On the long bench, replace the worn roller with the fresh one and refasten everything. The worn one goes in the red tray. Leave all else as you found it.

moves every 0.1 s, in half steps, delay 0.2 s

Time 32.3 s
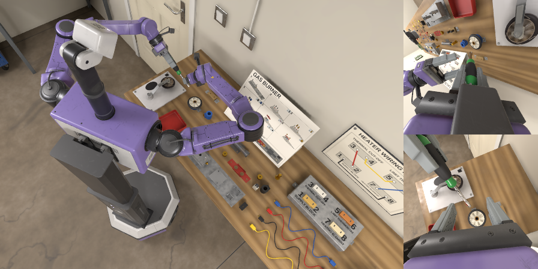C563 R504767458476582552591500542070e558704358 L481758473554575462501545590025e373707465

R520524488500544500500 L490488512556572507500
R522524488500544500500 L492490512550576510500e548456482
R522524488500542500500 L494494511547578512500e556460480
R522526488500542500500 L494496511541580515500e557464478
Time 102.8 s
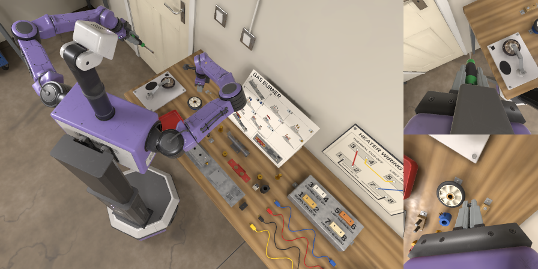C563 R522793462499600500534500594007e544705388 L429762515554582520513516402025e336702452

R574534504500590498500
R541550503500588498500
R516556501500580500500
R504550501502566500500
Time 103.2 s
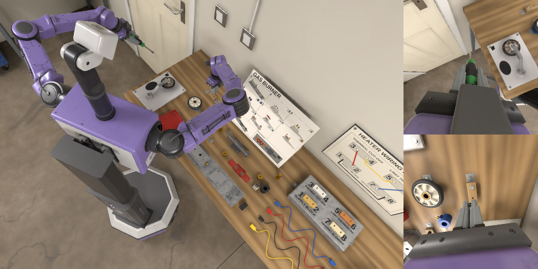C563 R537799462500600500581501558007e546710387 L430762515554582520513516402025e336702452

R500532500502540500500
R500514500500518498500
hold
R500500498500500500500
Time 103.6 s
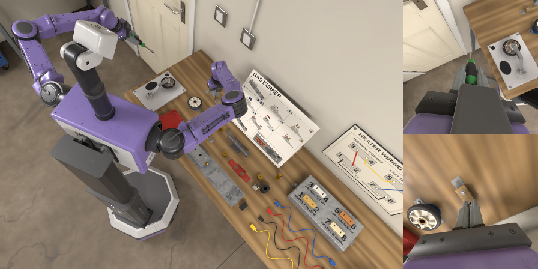C563 R538806463500600500595500530007e546714388 L430762515554582520513516402025e336702452

hold
hold
hold
R500502500
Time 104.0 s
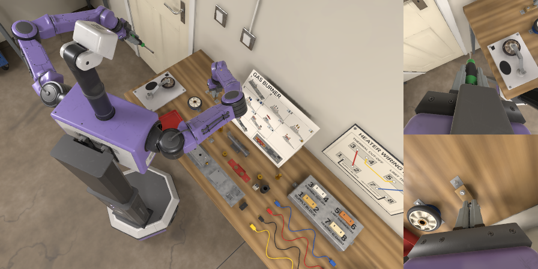C563 R538806463500600500595500530007e546714388 L430762515554582520513516402025e336702452

R498506500
R498510500
R500512500
R500512500
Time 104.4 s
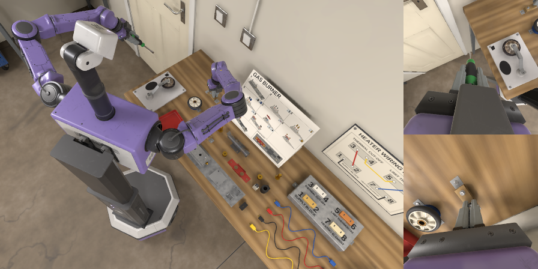C563 R538807463500600500595500530007e546715388 L430762515554582520513516402025e336702452

R500500500
hold
hold
hold
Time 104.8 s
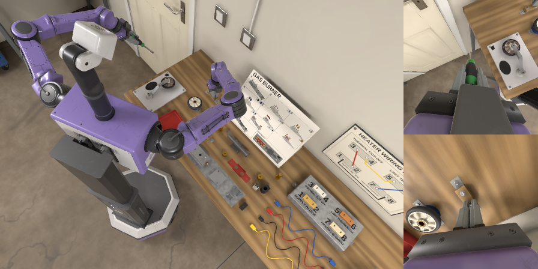C563 R538807463500600500595500530007e546715388 L430762515554582520513516402025e336702452

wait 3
R500502500
hold
R500502498
hold
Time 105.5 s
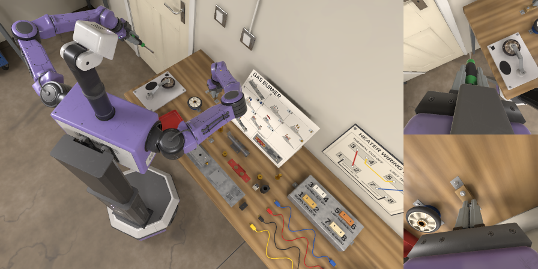C563 R537807463500600500595500530007e546715388 L429762515554582520513516402025e336702452

hold
R502502498
hold
R502502500
hold
R502502502
R500502502
R500502502
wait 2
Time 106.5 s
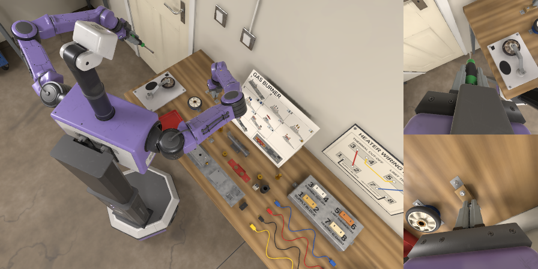C563 R538807463500600500595500530007e546715388 L429762515554582520513516402025e336702452

hold
R498502502
R498502500
R498502498
hold
R499502496
R502502498
R504502497
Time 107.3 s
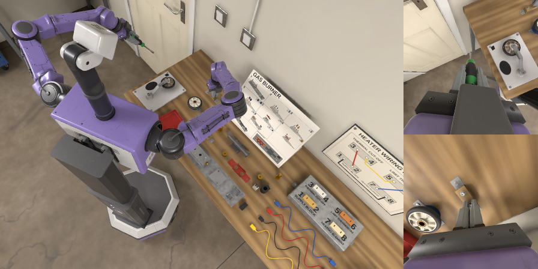C563 R537807463500600500595500530007e546715388 L430762515554582520513516402025e336702452

R504502499
R504502501
R501500504
R499498504
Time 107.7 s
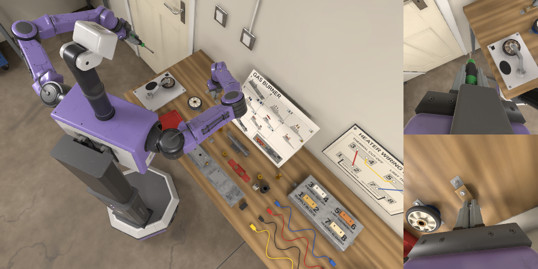C563 R538807462499600500595501530007e546715388 L430762515554582520513516402025e336702452

hold
R501500504
hold
hold
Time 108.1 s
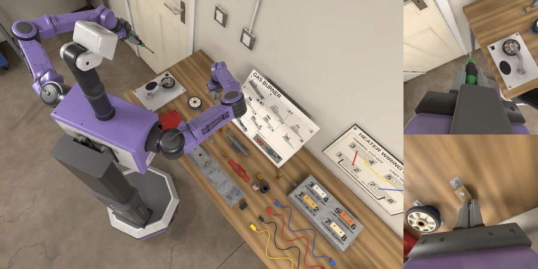C563 R538807463499600499595501530007e546715388 L430762515554582520513516402025e336702452

hold
R500502502
R500506500
R500510500
R500510500
R500506500
hold
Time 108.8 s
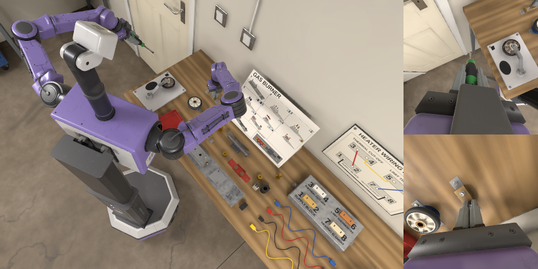C563 R538809463500600500595501530007e546715388 L430762515554582520513516402025e336702452

hold
hold
R500500500500500500508
hold
hold
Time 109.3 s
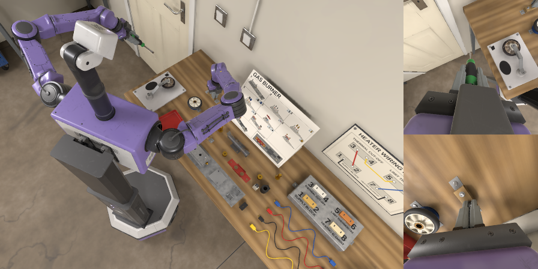C563 R538809463500600500595500530007e546716388 L430762515554582520513516402025e336702452

hold
R500488498
R500468498
R494440501
R482418501
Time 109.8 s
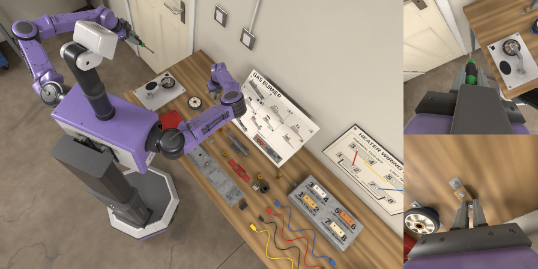C563 R538807462500600500595500530015e546714388 L430762515554582520513516402025e336702452

R468418503504506499529
R456440505510518496500
R444464507515528495500
R431480510517534495500
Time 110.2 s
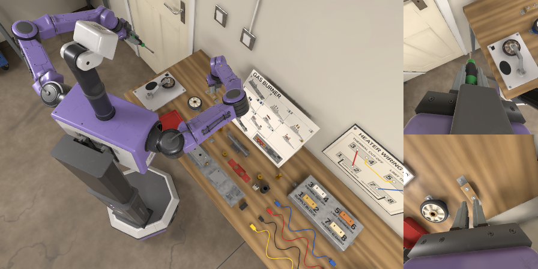C563 R533793463501600503597499526044e547707385 L430762515554582520513516402025e336702452

R422488509519536495500
R417492510519536495500
R417492510519536495500
R417492510519534495500
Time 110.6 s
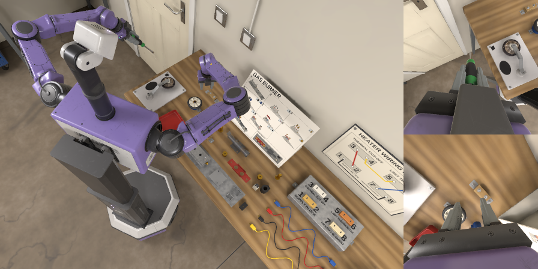C563 R521790465506599513600494506044e546704386 L430762515554582520513516402025e336702452

R418492510519536495500
R418492510520536497500
R417490510520536497500
R416490508519536495500
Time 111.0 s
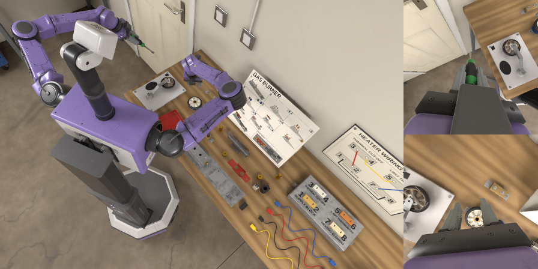C563 R503788467515596524597491479044e540701392 L430762515554582520513516402025e336702452

R418492508519536495500
R418492508519534495500
R418492508521534494500
R418490508521536494500
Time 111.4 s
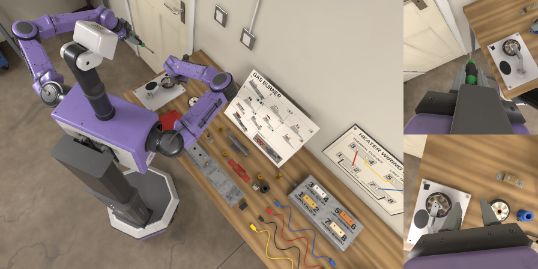C563 R487787469524592532589492456044e530700401 L430762515554582520513516402025e336702452

R418490508519536495500
R418490508519536495500
R422490507519532495500
R430492506517530495500
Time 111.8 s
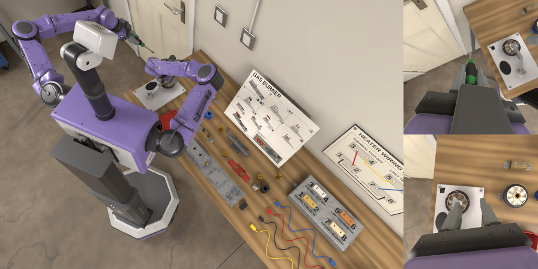C563 R474785470534587536578495438044e514699409 L430762515554582520513516402025e336702452

R450494502512522496500
R474496500506512499500
R492498499
hold
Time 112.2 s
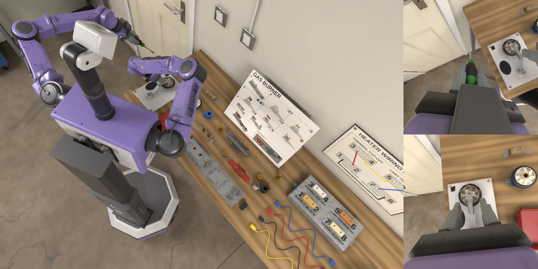C563 R462784472544582537565499424044e502700414 L429762515554582520513516402025e336702452

hold
hold
hold
hold
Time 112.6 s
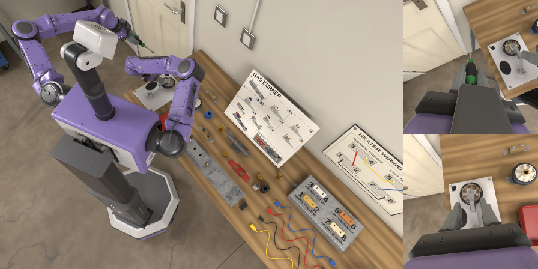C563 R461784472544582537565500424044e502700414 L430762515554582520513516402025e336702452

hold
R504518501
R507536505
R509552507
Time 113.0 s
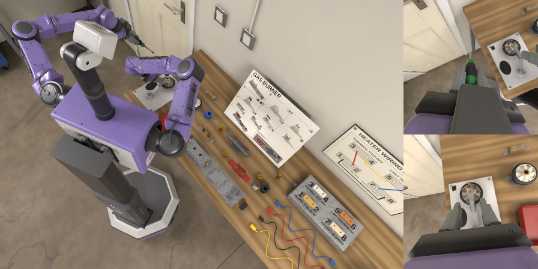C563 R462786472544582537565500424044e502701414 L430762515554582520513516402025e336702452

R510556509
R507554505
R502544502
R502524500
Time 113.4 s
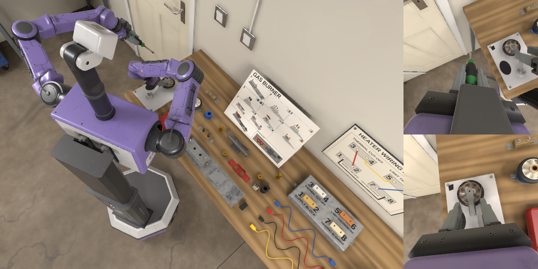C563 R463795473544582537565500424044e501707415 L430762515554582520513516402025e336702452

R500508498
hold
R500500498500500500463
hold
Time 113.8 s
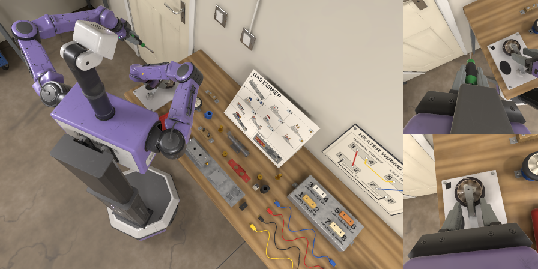C563 R463798473544582537565500424044e501709416 L430762515554582520513516402025e336702452

hold
hold
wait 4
R500488500
R501478496
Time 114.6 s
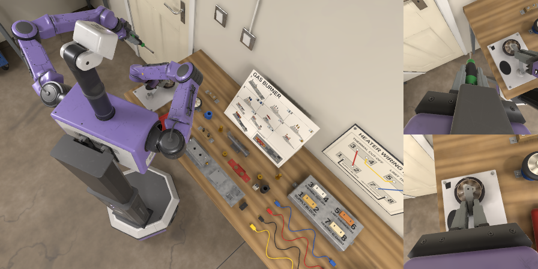C563 R463798473544582537565500424017e501709416 L430762515554582520513516402025e336702452

R505478483
R508486464
R513496445
R515502433
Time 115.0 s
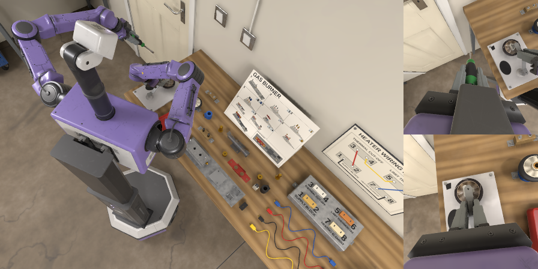C563 R464795469543582538565500424017e503706415 L429762515554582520513516402025e336702452

R515512435496500503500
R511522443491500508500
R504534463485500517500
R498542478480502524500
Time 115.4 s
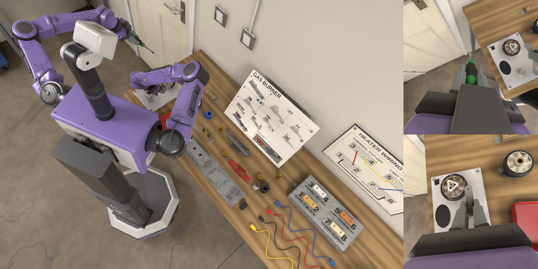C563 R466797457541584535565500424017e509705413 L429762515554582520513516402025e336702452

R496540490481500521500
R497534496487500516500
R498524498493500509500
R498520498
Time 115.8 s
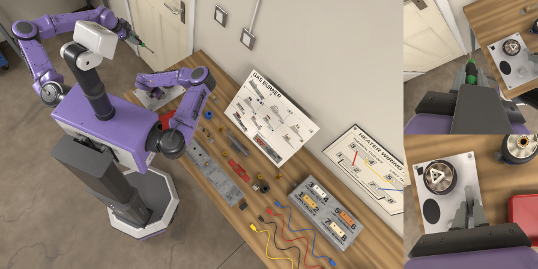C563 R466804455530592526565500424017e515711412 L430762515554582520513516402025e336702452

hold
hold
hold
R502500500500500500519
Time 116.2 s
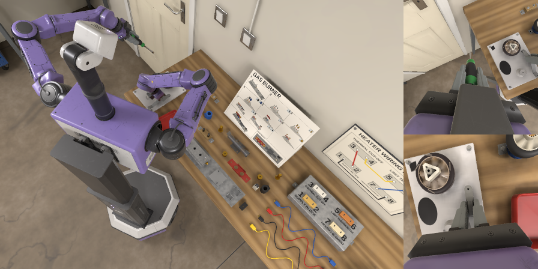C563 R465807455529592525565500424017e516713412 L430762515554582520513516402025e336702452

hold
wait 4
R500496498
R500478498
R498456498
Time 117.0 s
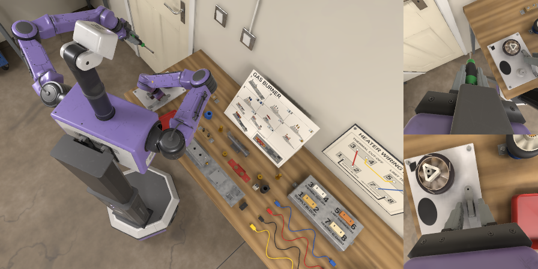C563 R466806455529592525565500424036e516713412 L430762515554582520513516402025e336702452

R498432498
R498420498498500500506
R502422512495500505500
R505440530491500510500
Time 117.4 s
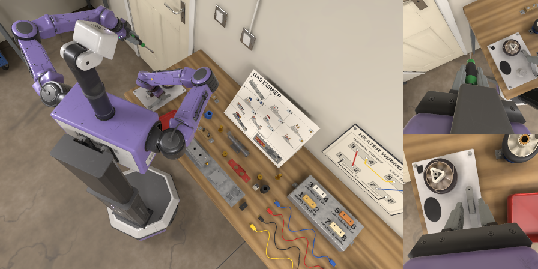C563 R465797455529592525565500424036e518707410 L430762515554582520513516402025e336702452

R513472555485500519500
R518502570478500526500
R522520582474500529500
R522522582476500528500
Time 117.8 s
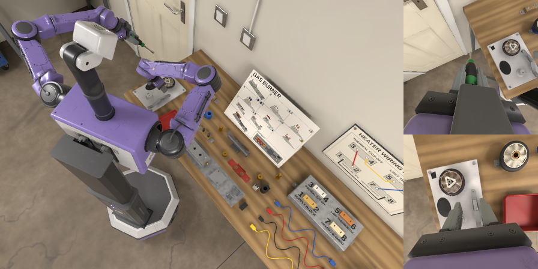C563 R467788464519597516565500424042e521707408 L429762515554582520513516402025e336702452

R518520570480500526500
R513516553485500521500
R507508531492500512500
hold
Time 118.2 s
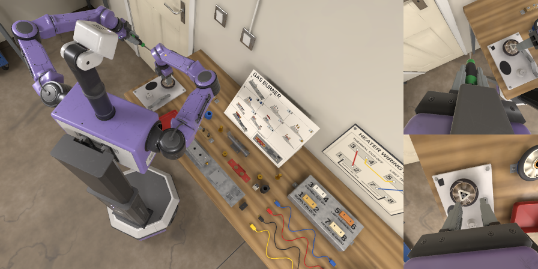C563 R471792477502600502565500424042e518715411 L430762515554582520513516402025e336702452

R500500502
hold
R500500498500500500500
hold
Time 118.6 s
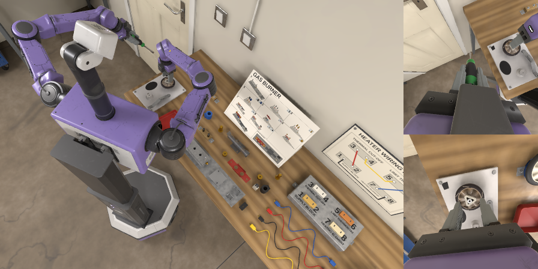C563 R471793479500600500565500424042e517717411 L430762515554582520513516402025e336702452

hold
R500512500
R500524500
R500532500
R500530500
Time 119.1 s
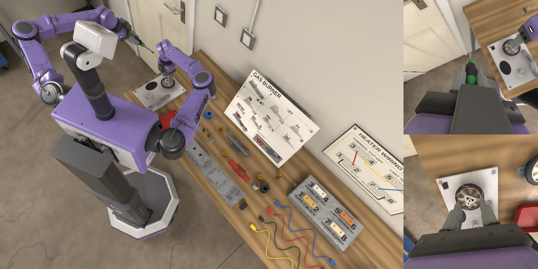C563 R471794479500600500565500424042e516718412 L430762515554582520513516402025e336702452

R500526500
R500522498
R500514498
hold
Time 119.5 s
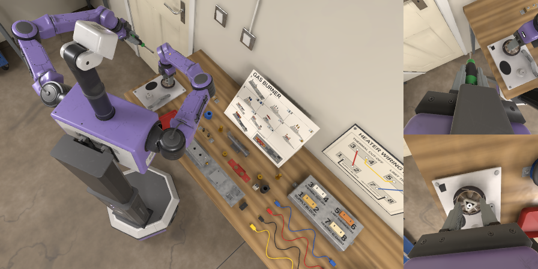C563 R471799479500600500565500424042e516721412 L430762515554582520513516402025e336702452

hold
R500500500500500500460
R500500500500500500460
R500500500500500500464
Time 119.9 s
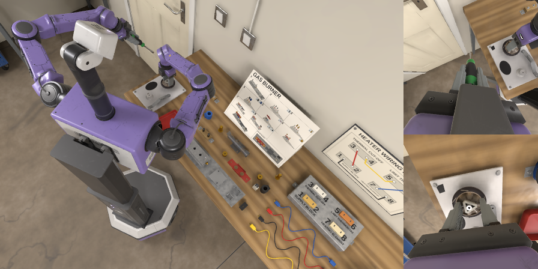C563 R471801479500600500565500424042e516721412 L430762515554582520513516402025e336702452

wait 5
R500494500
R500488500
R500482500
R500478500
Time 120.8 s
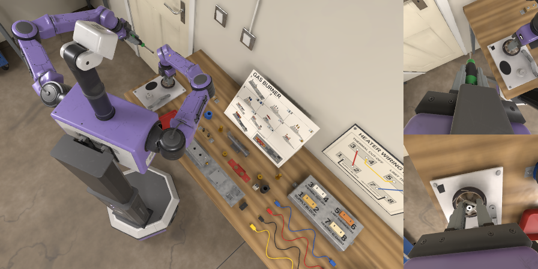C563 R471801479500600500565500424028e516721412 L430763516554582520513515402025e336702452

R502478498
R500484498
R500486502
R500488502
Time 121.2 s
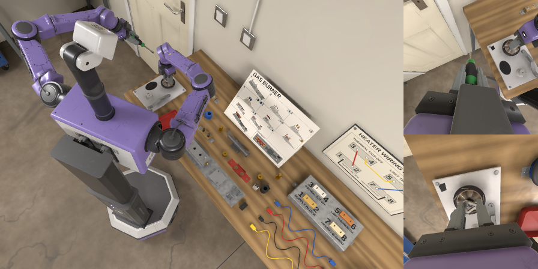C563 R471797479500600500565500424028e516719412 L429762515554582520513516402025e336702452

R500492500
hold
hold
hold
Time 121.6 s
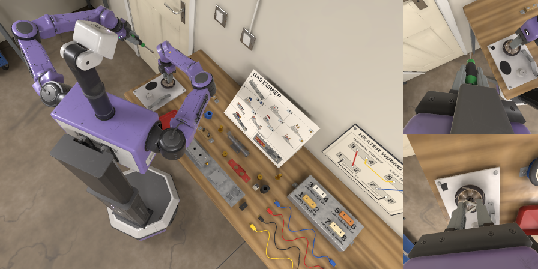C563 R471795479500600500565500424028e516718412 L430762515554582520513516402025e336702452

hold
R481500497
R459498495
R432498493
R418500494
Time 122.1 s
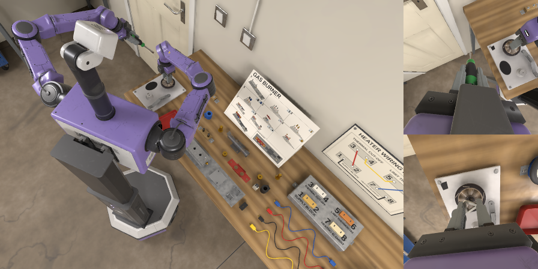C563 R468795479500600500565500424028e515718412 L430762515554582520513516402025e336702452

R412508493
R416516494
R439536496
R463552498
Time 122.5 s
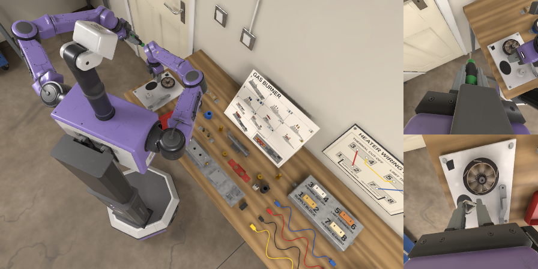C563 R452797478500600500565500424028e504720416 L429762515554582520513516402025e336702452

R486560498
R496554499
R500540498
R502528498
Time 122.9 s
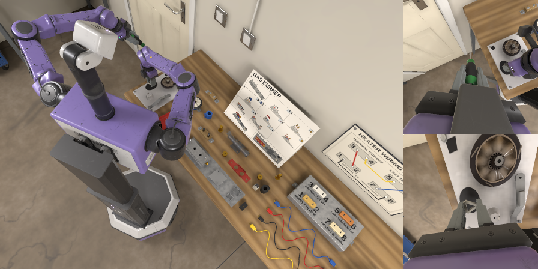C563 R447807477500600500565500424028e499726416 L430762515554582520513516402025e336702452

hold
R500506500
R500500500
hold
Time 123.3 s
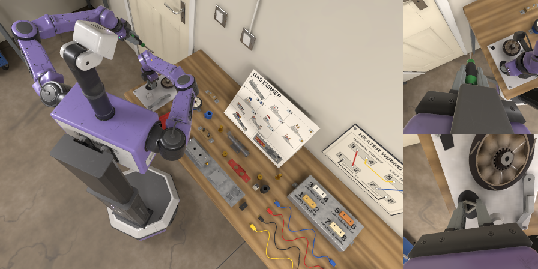C563 R447810477500600500565500424028e499729416 L430762515554582520513516402025e336702452

hold
R500500500500500500514
hold
hold
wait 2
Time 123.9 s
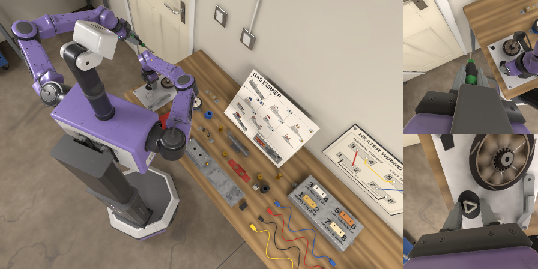C563 R447810477500600500565500424041e498729416 L430762515554582520513516402025e336702452

hold
R500490500500500500540
R500470500500500500540
R502442500500500500540
R504412499500500500519
R512408500503498495500
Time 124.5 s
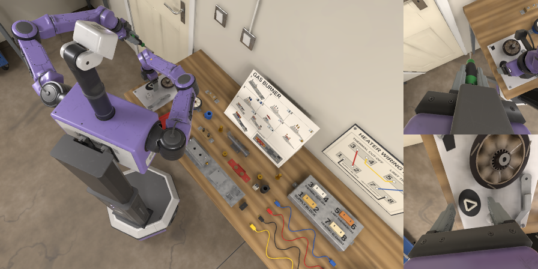C563 R447805477500600500565500424084e500726416 L429762515554582520513516402025e336702452

R525426502510496488500
R539456506517494481500
R548478508524492476500
R555492511528492473500
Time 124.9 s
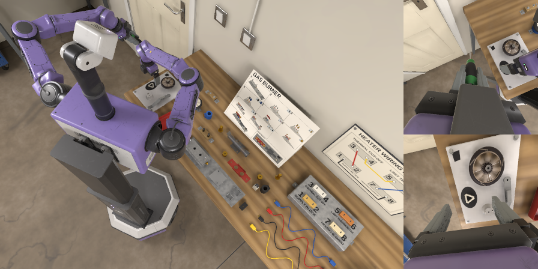C563 R453791478508599508567501426094e504715416 L429762515554582520513516402025e336702452

R557498511530490471500
R561502510529492469500e511464492
R558502508529492469500
R556502509528492471500
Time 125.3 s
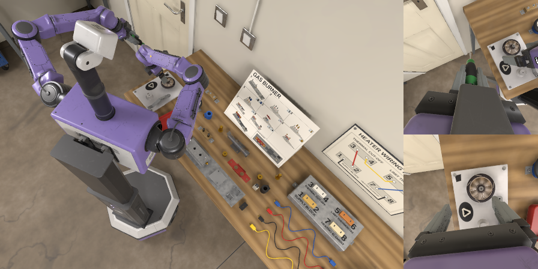C563 R462790480524594526571501430094e508709414 L430762515554582520513516402025e336702452

R550502508524492476500
R537500506519494481500
R521498503511496490500
hold
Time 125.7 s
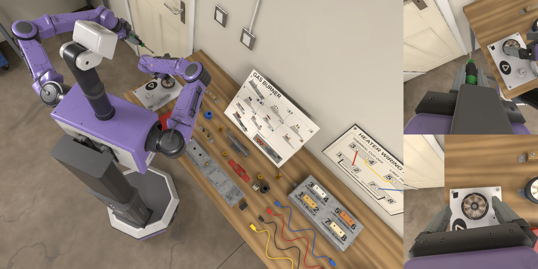C563 R472791481537583542575500433094e509704413 L430762515554582520513516402025e336702452

R500500500
hold
hold
hold
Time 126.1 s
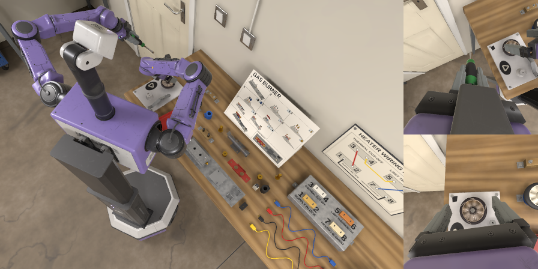C563 R472791481538582543575500434094e509704413 L430762515554582520513516402025e336702452

hold
R500516500
R500532500
R502546498
R502548500
R500544498
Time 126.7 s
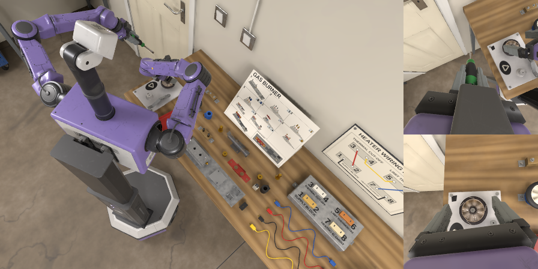C563 R472794481538582543575500434094e508707414 L429762515554582520513516402025e336702452

R500536500
R500522498
hold
hold
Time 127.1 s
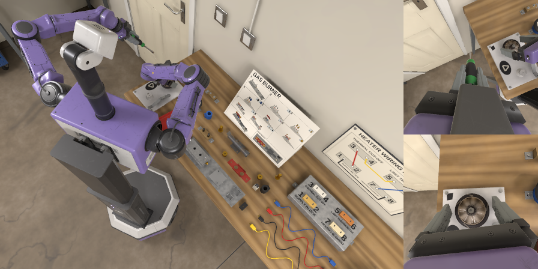C563 R472803481538582543575500434094e507712415 L430762515554582520513516402025e336702452

R500500500500502500466
hold
hold
hold
